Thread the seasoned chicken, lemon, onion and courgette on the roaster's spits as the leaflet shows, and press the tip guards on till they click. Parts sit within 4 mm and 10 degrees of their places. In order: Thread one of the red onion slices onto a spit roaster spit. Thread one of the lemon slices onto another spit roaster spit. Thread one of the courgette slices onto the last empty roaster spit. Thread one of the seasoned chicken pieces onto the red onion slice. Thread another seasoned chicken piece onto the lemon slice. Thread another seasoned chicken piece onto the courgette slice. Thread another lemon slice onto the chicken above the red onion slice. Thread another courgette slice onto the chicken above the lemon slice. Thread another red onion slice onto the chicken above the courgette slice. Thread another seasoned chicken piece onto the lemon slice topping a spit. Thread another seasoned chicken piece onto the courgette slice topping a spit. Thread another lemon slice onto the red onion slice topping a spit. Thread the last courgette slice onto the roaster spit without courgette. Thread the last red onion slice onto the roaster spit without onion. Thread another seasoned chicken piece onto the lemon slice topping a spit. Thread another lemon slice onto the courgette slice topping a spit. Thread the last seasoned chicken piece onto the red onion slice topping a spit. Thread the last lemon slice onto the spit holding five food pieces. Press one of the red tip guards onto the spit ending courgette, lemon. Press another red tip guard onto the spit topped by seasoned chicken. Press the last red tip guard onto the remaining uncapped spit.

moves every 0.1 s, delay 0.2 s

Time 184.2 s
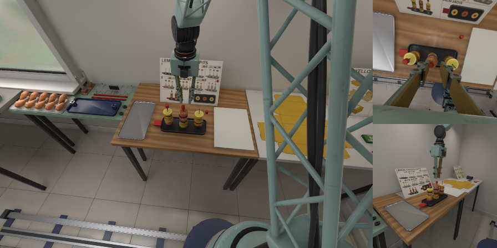C552 R504636402500600500600500491034e528466324

R537537529
R537539527
R536540526
R534543526
R533543524
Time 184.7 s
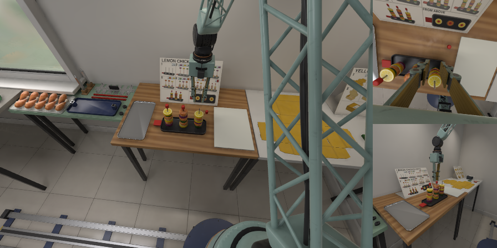C552 R521651415499600498600501491034e535476338

R530541521
R522534516
R513526510
R507518505
R503511502
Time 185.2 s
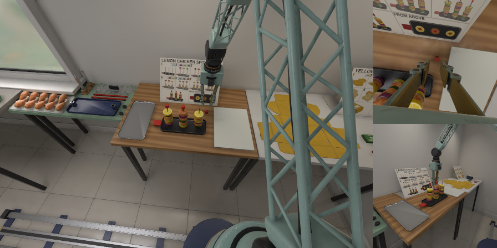C552 R535671426499600498600501491034e543492355

hold
R500501500
hold
hold
R500509500
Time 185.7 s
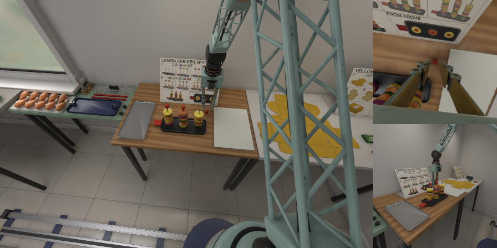C552 R536675427500600500600500491034e544495357

R501519500
R501526500
R501525500
R500518500
R500513500
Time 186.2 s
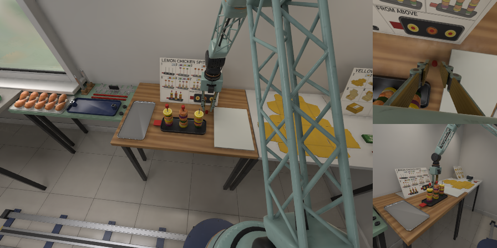C552 R537683427500600500600500491034e543501362

R500506500
R500502500
hold
R500499500500500500476
R500500500
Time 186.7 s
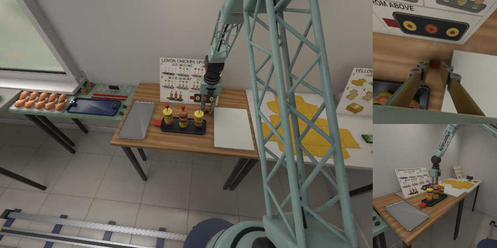C552 R537687427500600500600500491034e543503364

hold
hold
hold
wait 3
R500488500
R499475499
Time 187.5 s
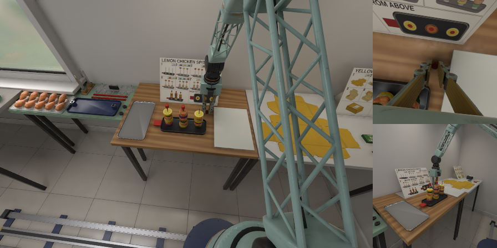C552 R537687427500600500600500491019e543503364

R498459495
R495454491
R492450485
R489451481
R486456474
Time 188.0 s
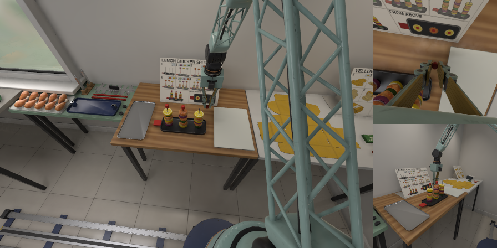C552 R535670424500600501600500491019e543492355

R484459471
R482462467
R481464465
R481468464
R482474466
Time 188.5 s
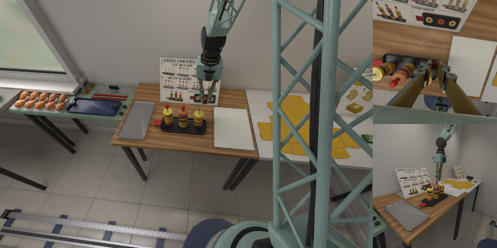C552 R527646408500600502600500491019e539470332

R485484473
R489493481
R494501489
R497505494
R499506498
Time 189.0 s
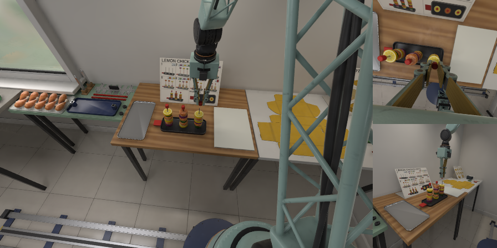C552 R520638395501600501600500491019e537463321

hold
R500501500
hold
hold
hold
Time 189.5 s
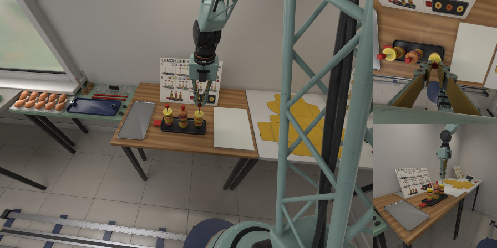C552 R520640395500600500600500491019e536464322

R500503499
R499507499
R499509500
R500509500
R500509500
R500510500
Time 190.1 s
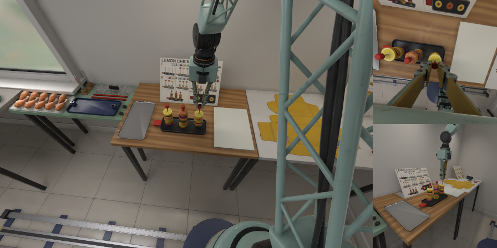C552 R520642394500600500600500491019e536465323

R500510500
R500509500
R500507500
R500506500
R500504500500500500500
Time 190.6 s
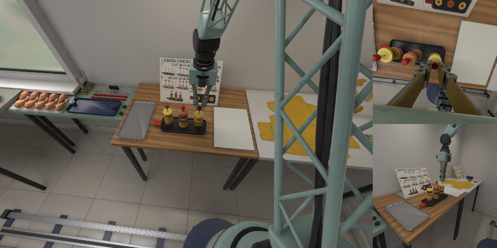C551 R520646395500600500600500491019e535467327

R500501500
R500500500
R500498500
hold
hold
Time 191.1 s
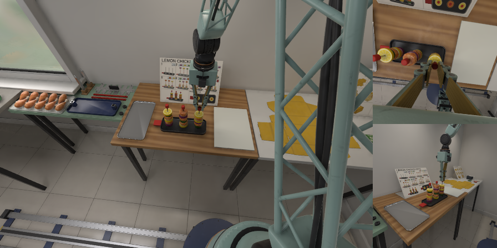C552 R520646394500600500600500491019e535467326

R500500500
hold
hold
hold
R500500500500500500515
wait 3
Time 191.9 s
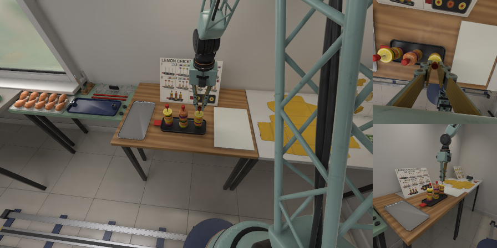C552 R520646394500600500600500491019e535467326

hold
hold
R500496500
R500485500
R500472499500500500536
R501461495
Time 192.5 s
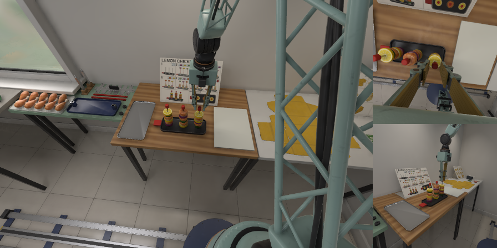C552 R520645394500600500600500491034e536466326

R502458489
R504460480
R505469476
R504479479
R503487484
